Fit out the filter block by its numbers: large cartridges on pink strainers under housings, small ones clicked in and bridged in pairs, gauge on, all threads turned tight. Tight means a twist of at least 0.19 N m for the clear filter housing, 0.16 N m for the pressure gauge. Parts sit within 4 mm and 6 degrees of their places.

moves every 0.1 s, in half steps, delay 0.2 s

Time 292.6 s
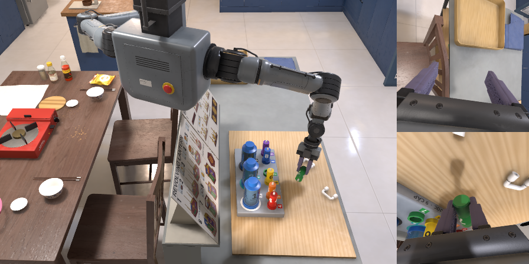C540 R611807538480593468586500448028e607681523 L454745722541583538591464480094e366673653

hold
hold
R500498500500502500500
hold
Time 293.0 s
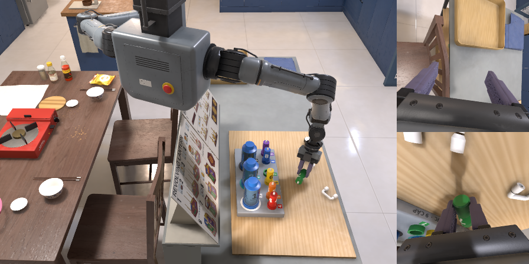C540 R612813539480593469585500447028e606686527 L454745722541583538591464480094e365673653

hold
R502514499
R502528499
R499530498
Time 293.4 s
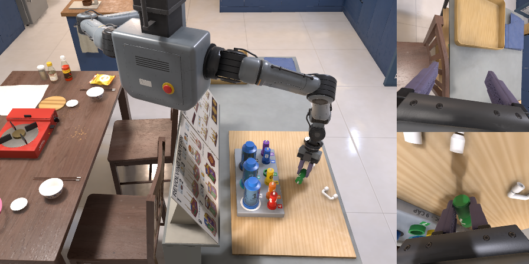C540 R612813539480593469584500446028e606685527 L454745722541583538591464480094e365673653

R500524500499498498500
R500514500
R500504500500500500512
hold
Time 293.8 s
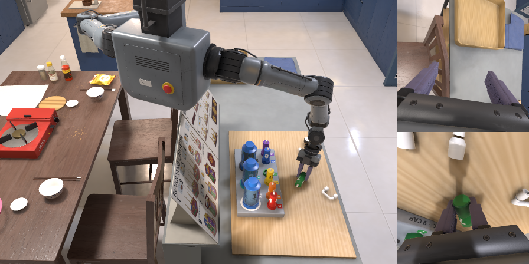C540 R613819539480593468585500447028e605690530 L454745722541583538591464480094e365673653

hold
hold
hold
hold
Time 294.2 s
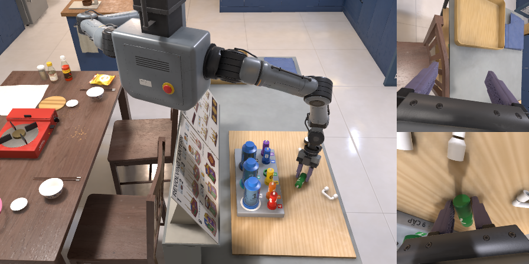C540 R613819539480593468585500447040e605690531 L454745722541583538591464480094e366673653

hold
hold
R503474505
R505448508
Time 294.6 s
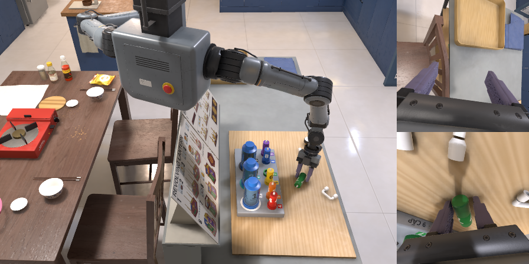C540 R613819539480593468585500447040e605690531 L454745722541583538591464480094e365673653

R507442507508500495500
R502450503517500489505
R491464486527500483500
R483474473535500478500
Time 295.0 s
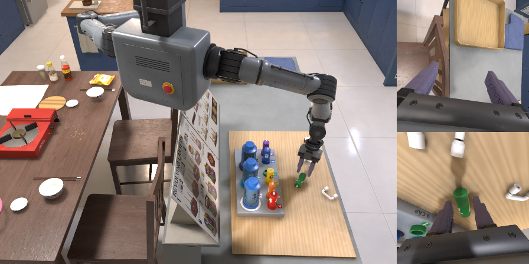C540 R614811541482594471585500447040e606683525 L454745722541583538591464480094e365673653

R475480461541502474500
R473484461543502475500
R476494466540500477500
R481506474534500479500
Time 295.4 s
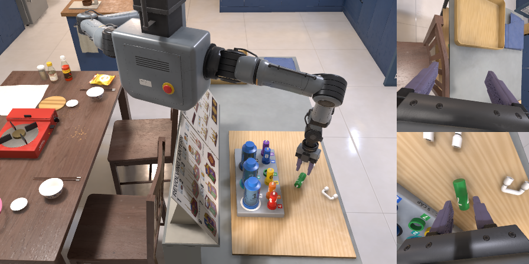C540 R610804536498600495584499446040e603670502 L454745722541583538591464480094e365673653

R491522486525500484500
R498530497515500490500
R501522502
hold
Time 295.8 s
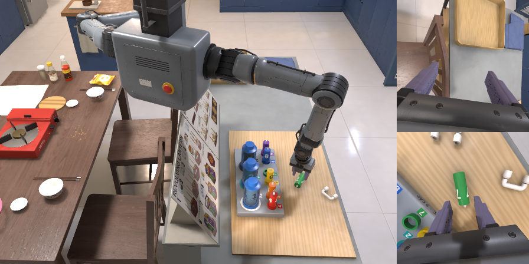C540 R606805530513597519584500446045e600665494 L454745722541583538591464480094e365673653

hold
hold
hold
hold
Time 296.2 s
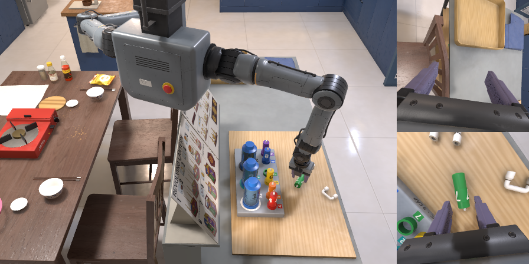C540 R607808530515596522584500446045e601667496 L454745722541583538591464480094e365673653

R502526506
R505550511501498502500
R503556512
R502546506500500500460
R501528502500502500460
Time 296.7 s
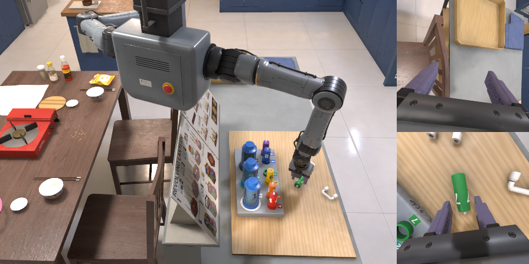C540 R607813532514596522584500446045e602672500 L454745722541583538591464480094e366673653

R500510500500500500460
hold
R500500500500500500461
R500500500
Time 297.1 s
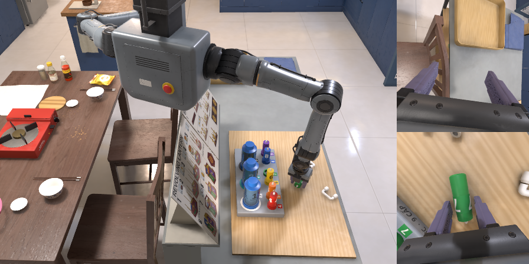C540 R607820532514596523584501446039e603678504 L454745722541583538591464480094e366673653

hold
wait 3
R500472500
R500448500499502503500
R497444499500508514500
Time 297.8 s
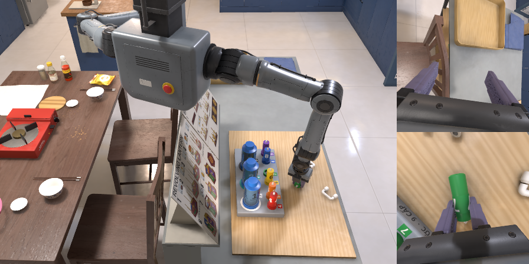C540 R607820532514596523584501446028e603678504 L454745722541583538591464480094e365673653

R491450501500514526500
R483452503500520538500
R475454506498524546500
R468460509494526551500
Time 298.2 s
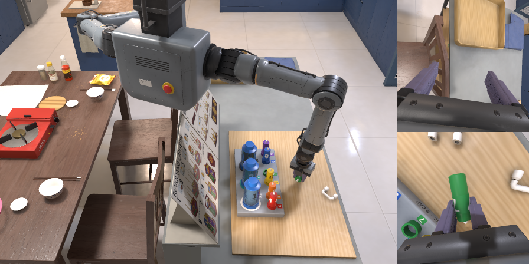C540 R606809532505597522581509441028e601668497 L454745722541583538591464480094e365673653

R458464512493526552500
R450468515488526552500
R449472516485524552500
R449472516483522551500
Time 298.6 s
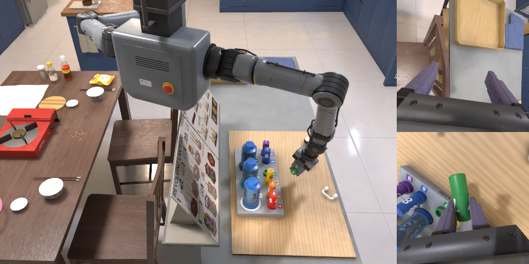C540 R599800534474594521560533427028e600664494 L454745722541583538591464480094e365673653

R448470514480522551500
R449470516477520550500
R450470515476518551500
R451468517473516550500
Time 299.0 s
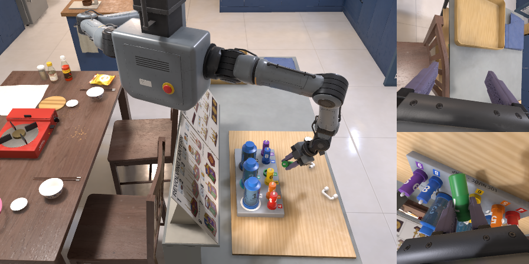C540 R588793537443580517531540414028e602668499 L454745722541583538591464480094e365673653

R452470514471514547500
R452480514468510546500
R455494512468508546500
R468512509470506543500
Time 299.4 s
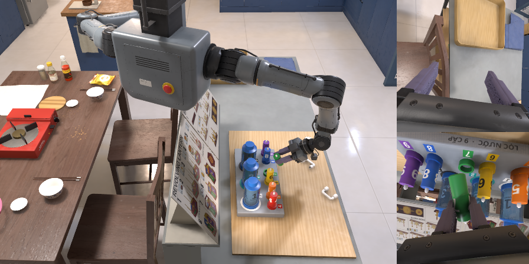C540 R577786541419557512506528404028e605676508 L454745722541583538591464480094e366673653

R482528502473502536500
R492538503482500523500
R499538506492500510500
R500524500498500504500
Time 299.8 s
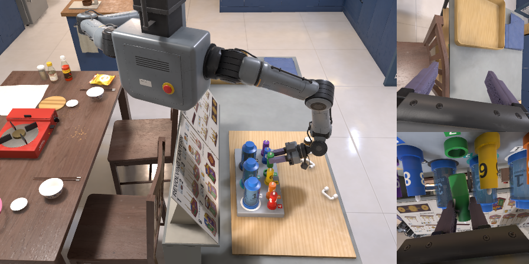C540 R570788542405530506496505400028e604693528 L454745722541583538591464480094e366673653

hold
hold
hold
R501506497497500499500
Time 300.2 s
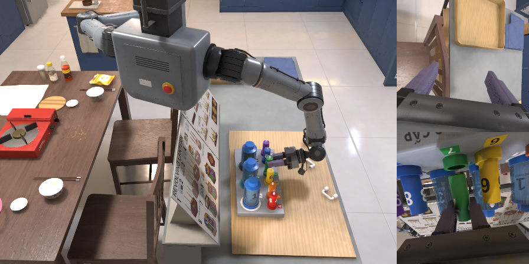C540 R570794543403525505495501400028e600701537 L454745722541583538591464480094e366673653

R501510497
R500512500
R500512500
R502516499
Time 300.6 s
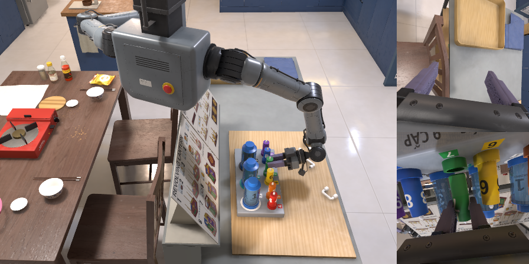C540 R570795542404526504495500400028e600702537 L454745722541583538591464480094e366673653

R501516497
R497510499
hold
hold
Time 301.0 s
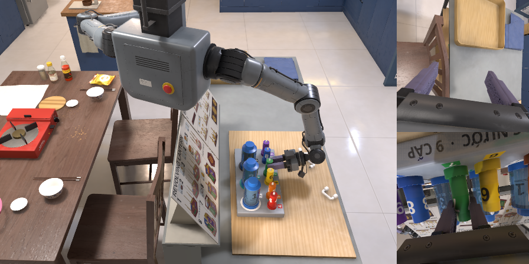C540 R570798542403525505495500400028e598705539 L454745722541583538591464480094e365673653

hold
R497512499
R497520499
R497522499
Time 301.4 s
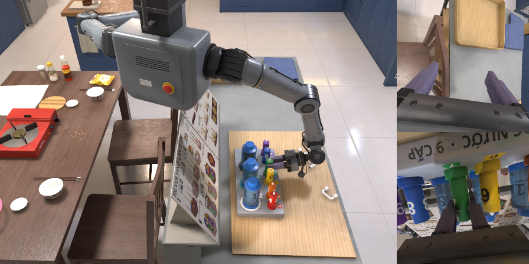C540 R570798542403525505495500400028e598705539 L454745722541583538591464480094e366673653

R494524499
hold
hold
R496510498
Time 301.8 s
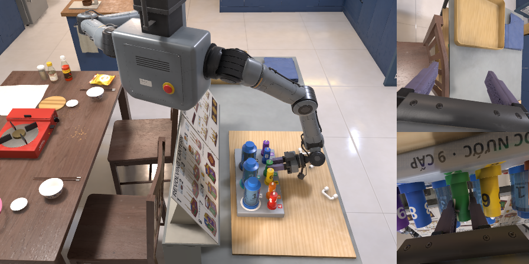C540 R570800543403524505495499400028e596708541 L455745722541583538591464480094e366673653

R497504499
R497500499
R499498498
R499496498
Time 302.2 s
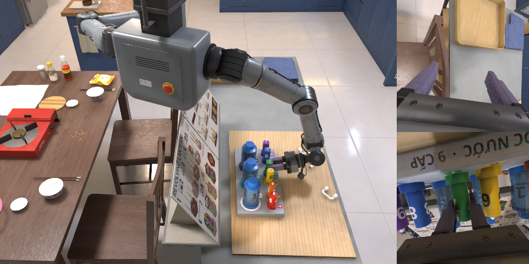C540 R570800543403525505495500400028e596707540 L454745722541583538591464480094e366673653

hold
hold
R502496499498500501512
hold
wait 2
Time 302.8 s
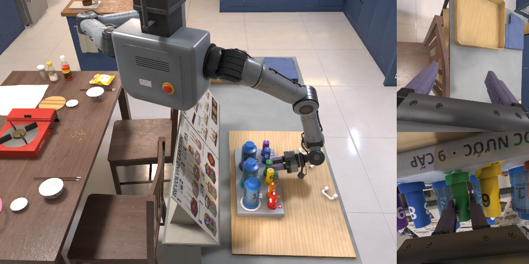C540 R570800543404526505495500400028e597706539 L454745722541583538591464480094e365673653

hold
hold
hold
hold
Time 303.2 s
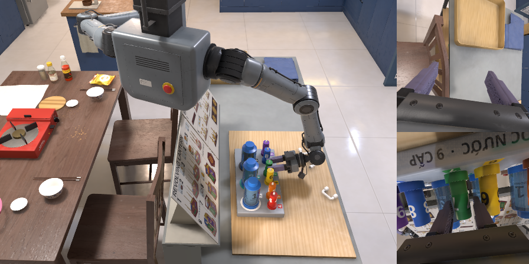C540 R570799542404526505495499400040e597706539 L454745722541583538591464480094e366673653

hold
R514480500
R531460500502500499500
R543448501510500496500
R543446504517502494500
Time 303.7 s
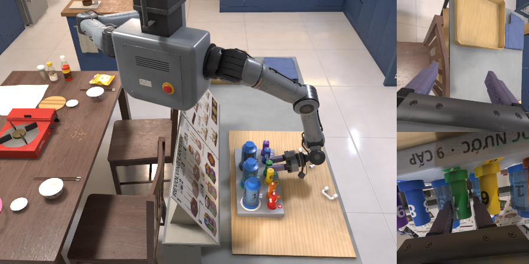C540 R571798542403526504495499400040e598705540 L454745722541583538591464480094e366673653

R535458511533504489500
R527474521548504482540
R528488530558502475540
R534498538562502470540
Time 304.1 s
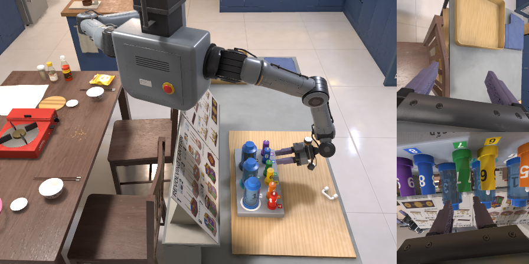C540 R580787544405530510494514401040e604692534 L454745722541583538591464480094e365673653

R538510545561502466540
R539518546561500461536
R542520547559498458500
R546520547557496455500
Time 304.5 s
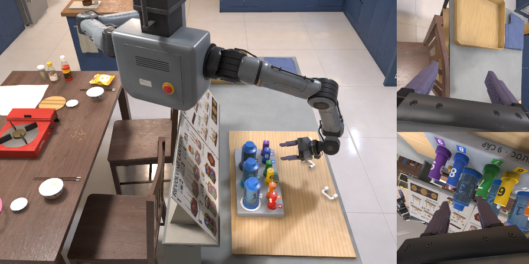C540 R586787552413542527501557418060e605685518 L454745722541583538591464480094e365673653

R549520544553494452500
R550518542552494451500
R552518541549492450500
R552518538544490446500
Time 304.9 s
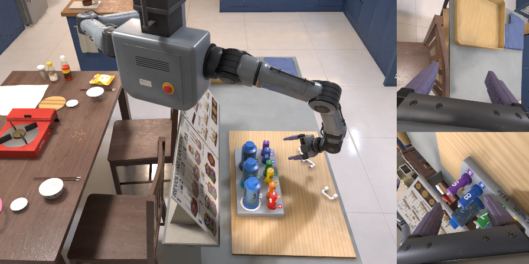C540 R596791562428553545528581449082e604682510 L454745722541583538591464480094e365673653

R556516536542490443500
R558516532541490441500
R560516528537488439500
R560516528531486437500
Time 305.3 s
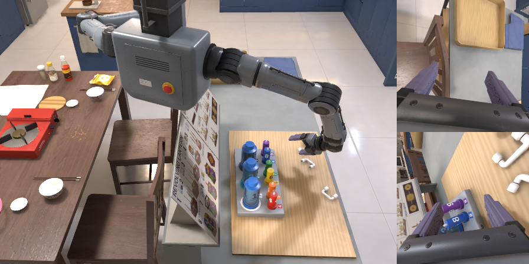C540 R608794570447560560563575481082e603682508 L454745722541583538591464480094e365673653

R555522527529486437500
R547530522524486437500
R535536518517488442500
R525538517514490451500
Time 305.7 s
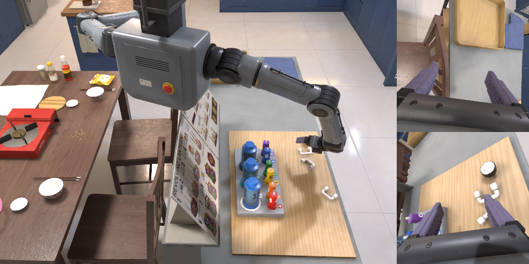C540 R622797577469563572592539505082e603686508 L454745722541583538591464480094e365673653

R514540515509494469500
R506538513504498483500
R502524511502500492500
hold
